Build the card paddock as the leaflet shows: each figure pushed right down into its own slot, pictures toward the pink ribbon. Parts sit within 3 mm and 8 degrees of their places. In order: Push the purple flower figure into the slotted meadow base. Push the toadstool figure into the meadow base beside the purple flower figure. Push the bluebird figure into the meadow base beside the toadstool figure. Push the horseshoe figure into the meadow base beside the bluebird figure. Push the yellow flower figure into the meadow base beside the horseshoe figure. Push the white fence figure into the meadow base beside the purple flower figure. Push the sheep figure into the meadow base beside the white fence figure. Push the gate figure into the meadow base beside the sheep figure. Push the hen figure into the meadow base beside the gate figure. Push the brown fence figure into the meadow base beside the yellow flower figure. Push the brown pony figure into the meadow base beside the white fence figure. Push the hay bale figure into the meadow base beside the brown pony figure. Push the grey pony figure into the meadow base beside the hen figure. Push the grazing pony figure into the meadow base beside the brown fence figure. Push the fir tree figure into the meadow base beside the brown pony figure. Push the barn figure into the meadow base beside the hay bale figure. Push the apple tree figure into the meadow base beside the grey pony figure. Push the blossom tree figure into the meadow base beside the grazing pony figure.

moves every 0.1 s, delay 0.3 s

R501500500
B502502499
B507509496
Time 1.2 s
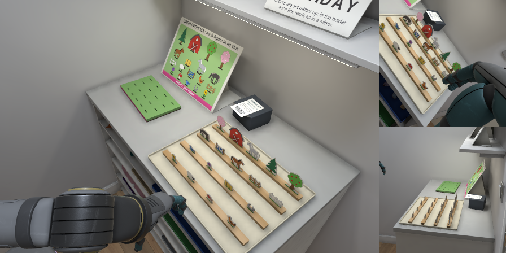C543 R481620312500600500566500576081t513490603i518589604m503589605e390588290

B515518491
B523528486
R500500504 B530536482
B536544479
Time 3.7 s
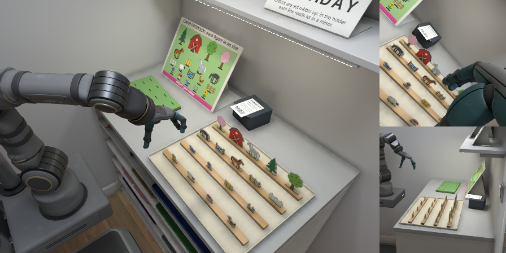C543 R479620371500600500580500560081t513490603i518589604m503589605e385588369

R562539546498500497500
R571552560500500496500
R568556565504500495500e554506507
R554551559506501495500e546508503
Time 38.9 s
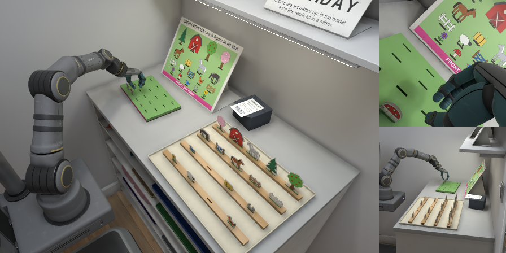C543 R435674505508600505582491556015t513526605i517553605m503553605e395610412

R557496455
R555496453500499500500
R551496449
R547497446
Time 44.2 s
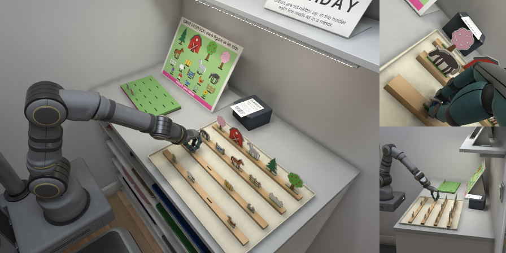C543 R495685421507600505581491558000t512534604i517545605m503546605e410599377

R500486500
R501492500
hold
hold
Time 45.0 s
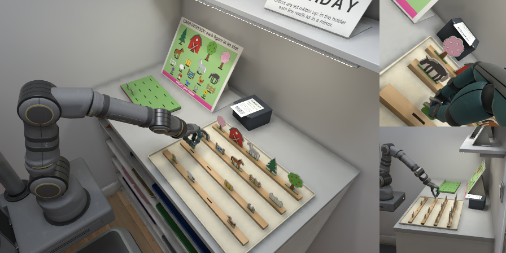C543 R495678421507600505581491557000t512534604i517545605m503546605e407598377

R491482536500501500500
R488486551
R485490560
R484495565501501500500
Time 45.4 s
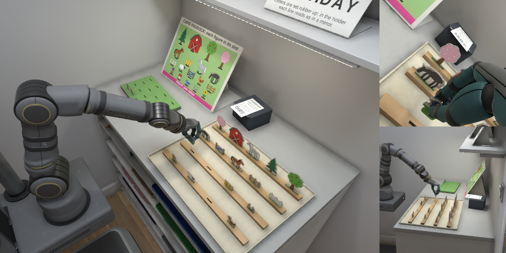C543 R494673425507600505581491557000t512534604i517545605m503546605e406598377

R482500567501502500500
R479503566
R475505564501502500500
R470506561
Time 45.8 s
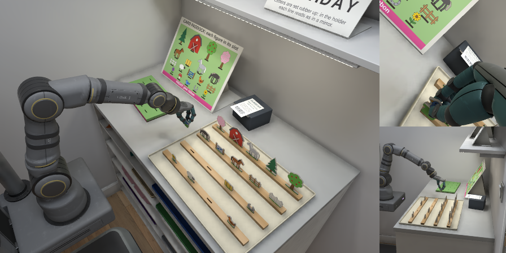C543 R488670447507600505582491556000t512534604i517545605m503546605e407599383

R465506558
R460506555501501500500
R455506551501502500500
R450507546
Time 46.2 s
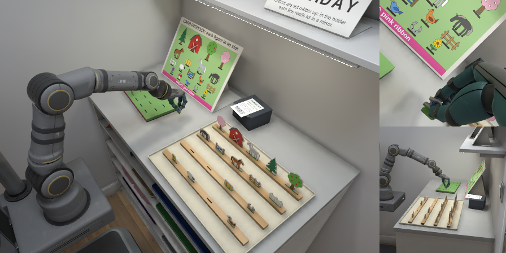C543 R480672466507600505583491555000t512534604i517545605m503546605e407601390

R446506542
R443507538501501500500
R442506535
R443506532500502500500
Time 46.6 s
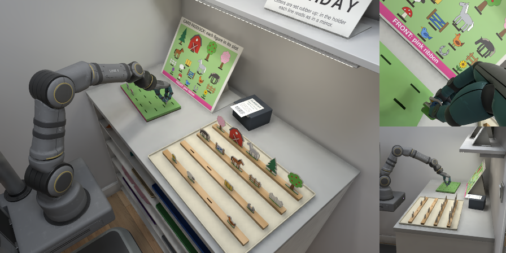C543 R464674483507600506584491553000t512534604i517545605m503546605e404603398

R446505530
R453506525
R463506520
R476507513
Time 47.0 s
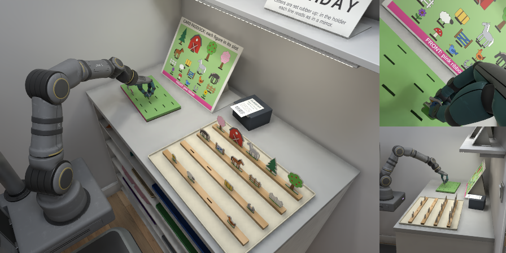C543 R441677496507600506585491552000t512534604i517545605m503546605e397606405

R487508507
hold
R500503500501501501500
R501500499
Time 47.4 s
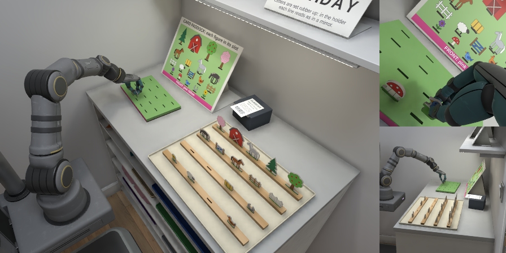C543 R431679501508600506585490552000t512534604i517545605m503546605e395608409

hold
R501499499500500500500
hold
hold
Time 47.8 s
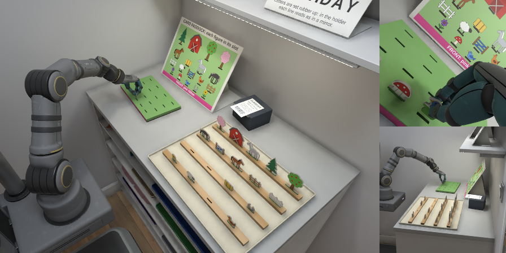C543 R431680501507600507586491551000t512534604i517545605m503546605e394608410

hold
R501500498
hold
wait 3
R501501499
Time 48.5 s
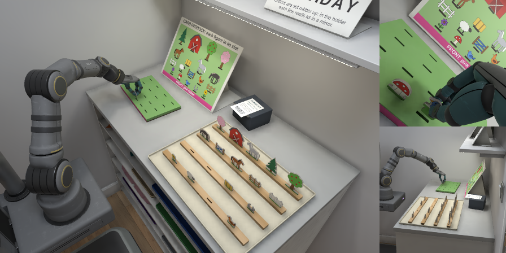C543 R431680501507600506586491551000t512534604i517545605m503546605e394608409

R502504499499499501500
R502506499
R502507499
R501507499
R501507499
R501507499
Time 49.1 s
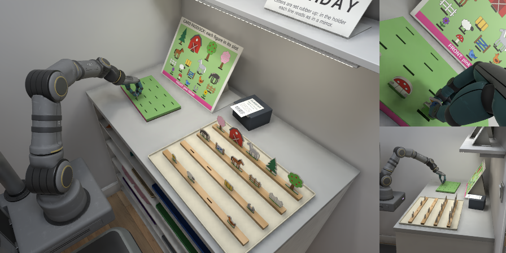C543 R431681501506600505585492552000t512534604i517545605m503546605e394608410

R500507499
R501499499
hold
hold
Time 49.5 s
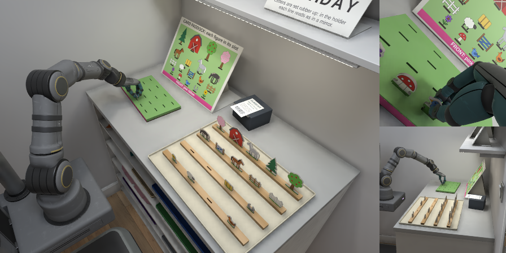C543 R431683501506600506585492552000t513534604i517545605m503546604e394609410

hold
hold
hold
hold
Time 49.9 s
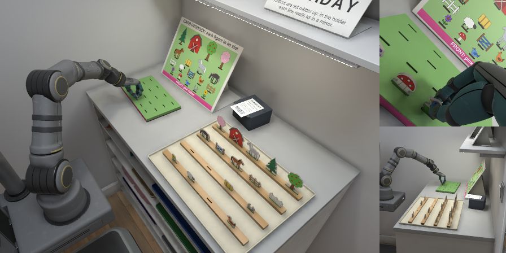C543 R431683501506600505585492552000t513534604i517545605m503546605e394609410

R501493499
R501487499
R501487499
hold
Rm501497499
hold
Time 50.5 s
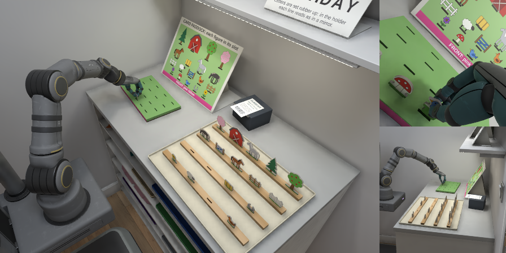C543 R431680500506600506585492552000t513534604i517545605m503546605e394608409

hold
R500501499501500501500
R500503500502500502500
R500505500
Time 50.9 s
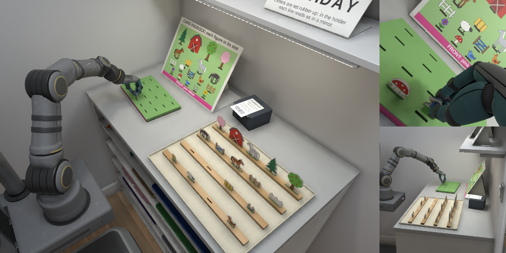C543 R431680501506600505585492552000t512535604i517545605m504546605e395608409

R501506500502499503500
R501507499
R501507499
R501507499501500500500
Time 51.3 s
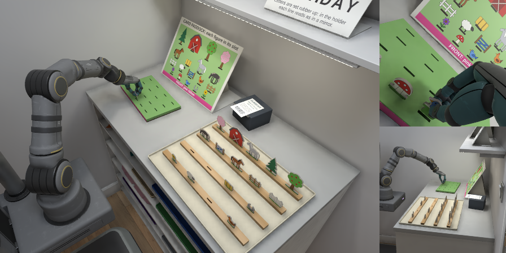C543 R431681501505600507585492552000t512535604i517545605m504546605e395608409

R501507500
R501499500500500500500
hold
hold
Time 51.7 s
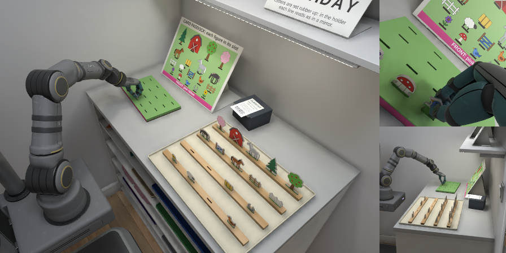C543 R431683501503600509585493552000t512535604i517545605m504546605e395608409

hold
hold
hold
R500494499
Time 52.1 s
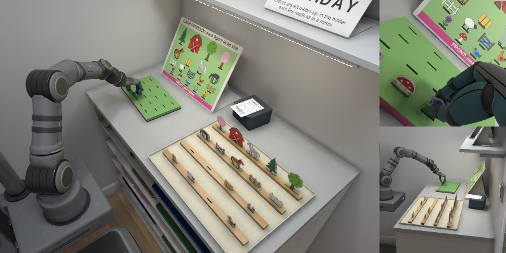C543 R431683501503600508585493552000t512535604i517545605m504547605e395608409

R500489499
R501488499
hold
hold
hold
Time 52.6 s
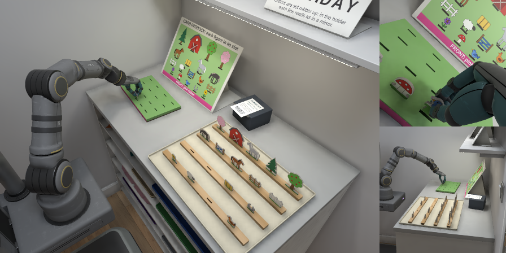C543 R431681501503600508585493552000t512535604i517545605m504547605e395608409

R500500499t503513495m500495498
R500502499500502499500
R499504499499504497500
R499506500498506495500
R499507500498506495500
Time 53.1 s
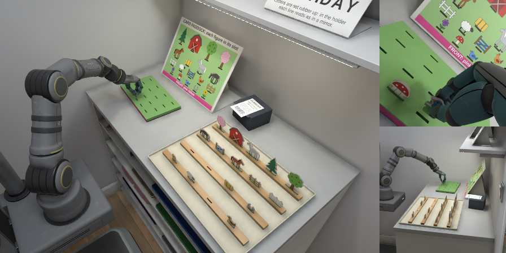C543 R431680501503600508585493552000t512535604i517545605m504547605e395607408

R500507500
R501507499
R501507499
R501507499
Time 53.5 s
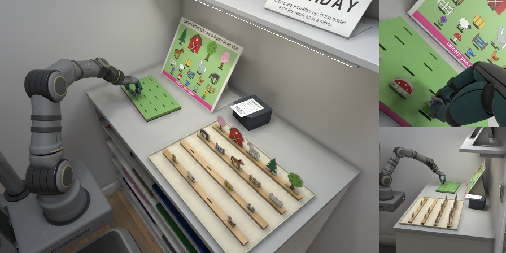C543 R430681501508599506587490548000t512535604i517545605m504546605e393609410

R501507500
R501499499
hold
hold
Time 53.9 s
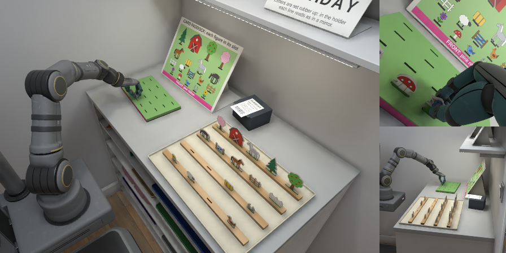C543 R430683501509599506588489546000t512535604i517545605m504546605e393610412

hold
hold
hold
R501492500
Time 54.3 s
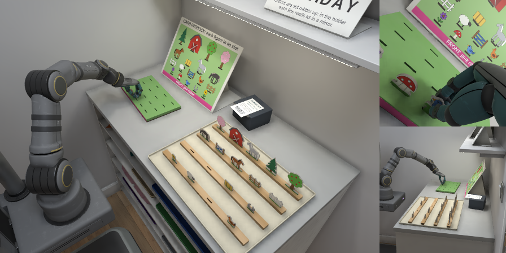C543 R430683501509599506588489546000t512535604i517545605m504546605e393610411

R501486500
R501486500
hold
hold
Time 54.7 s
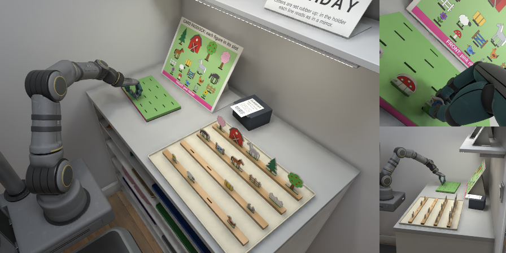C543 R430683501509599506588489546000t512535604i517545605m504546605e393609411

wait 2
R500502499500499500500
R500504499501498501500
R500506499501497501500
R501506499501497501500
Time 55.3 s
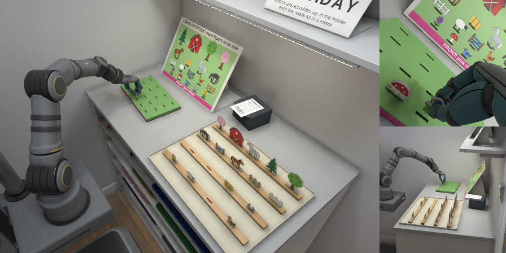C543 R431680501509599506588489546000t512535604i517545605m504546605e393609410

R501507499t503512495m500494497
R501507499
R500507499
R500507499
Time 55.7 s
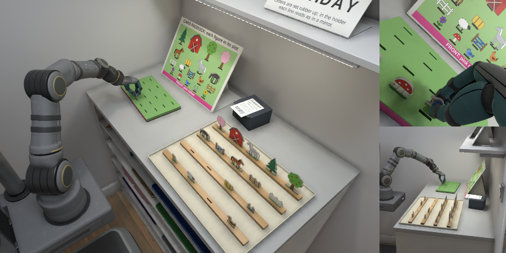C543 R430682501508599507587490549000t512535604i517545605m504546605e393609410

R500507499
R501499500
hold
hold
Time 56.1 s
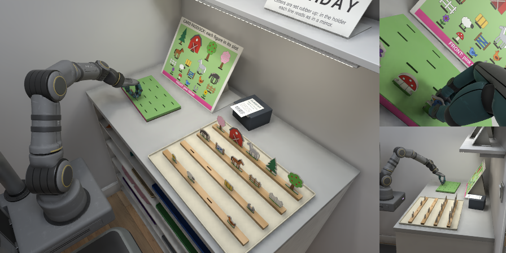C543 R430684501508599507586489549000t513535604i517545605m503545605e393609411

hold
hold
hold
R501493499
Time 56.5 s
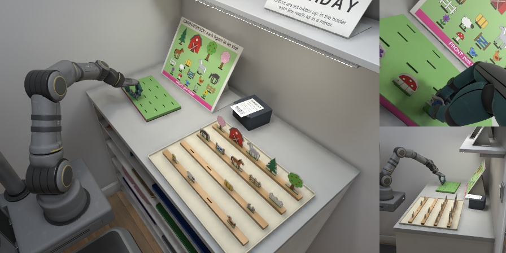C543 R430684501508599507586490549000t513534604i517545605m503545605e393609411

R501487499
R501486499
hold
hold
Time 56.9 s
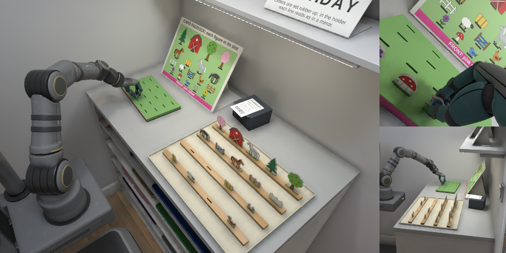C543 R430683501508599507586490549000t513534604i517545605m503545605e393609410

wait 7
R501502499501498500500
R501504499501497501500
R502506499501495501500t501512495m500496498
R502506499501495502500
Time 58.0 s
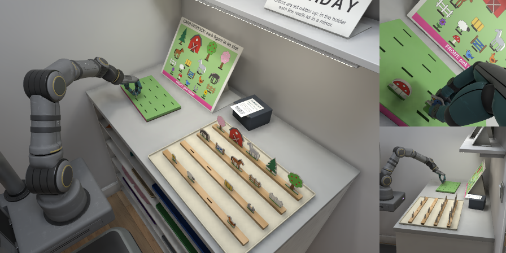C543 R430680501508599507586490549000t513534604i517545605m503545605e393608409

R503506499501495502500
R502506499
R502506499
R501507500500499500500
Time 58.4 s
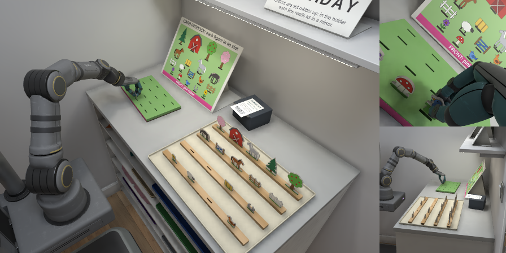C543 R430682501507599508584490553000t513534604i517545605m503545605e394608409

R501507500
R501507500
R500507499
hold
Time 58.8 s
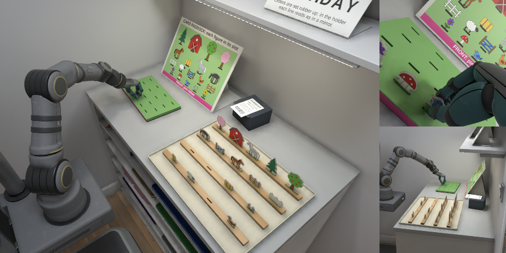C543 R431684501505599509583491555000t513534604i517545605m503545605e395608409

hold
R501499500
hold
hold
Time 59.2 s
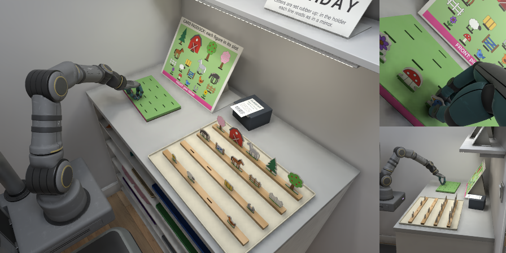C543 R431686501505599509582490556000t513535604i517545605m503545605e394608410

hold
hold
hold
Rt500508498i500493498m501497499
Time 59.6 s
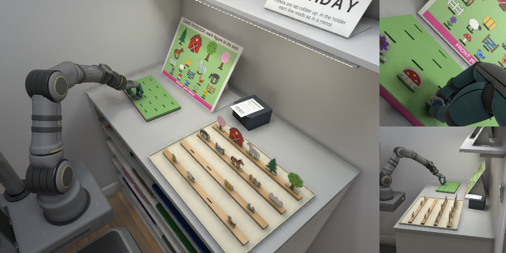C543 R431686501505599509582491556000t513534604i517545605m503545605e394608410

Rt500502500i500498500m500499500
Rt500499500i500501500m500501500
Ri500502499m500501499
Rt500498499i500502499m500502499
Rt500498500i500503500m500503500
R501500499t500494500i500506500m500506500
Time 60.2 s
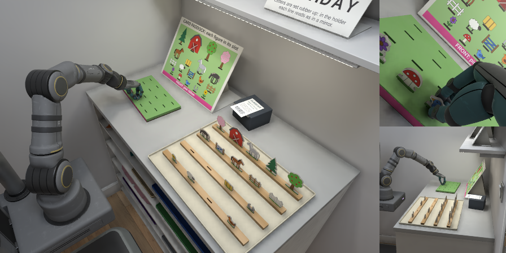C543 R431686501505599509582491556000t513533605i518546606m503546605e394608410

Rt500494500
Rt500493500m500503500
Rt500494501m500501501
R500499499t500494501
